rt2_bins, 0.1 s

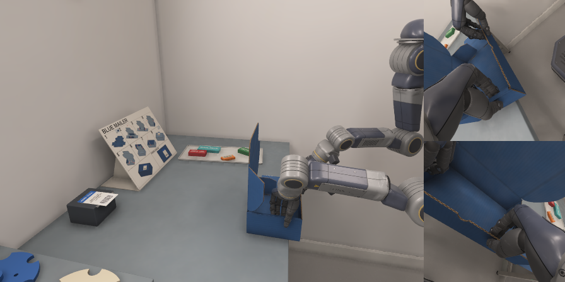R 409 -55 866, 0 0 -100, 100 -1 0, 0, tips 15 38 124, 21 50 125, 4 51 124, -13 50 122, -28 49 110. L 452 134 865, 8 7 -99, -1 100 7, 4, tips 15 -32 124, 20 -50 125, 4 -51 124, -13 -51 122, -28 -50 110. Base. Camera 482 865 1388, 25 -90 -35, -97 -26 -3

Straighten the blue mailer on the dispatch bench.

0 128 128 128 128 128 128 255 127 120 131 128 133 130 128 130 129 128 130 128 128 129 128 128 128 128 128 128 128 251 127 136 130 128 124 130 128 126 128 128 126 128 128 126 128 128 128 128
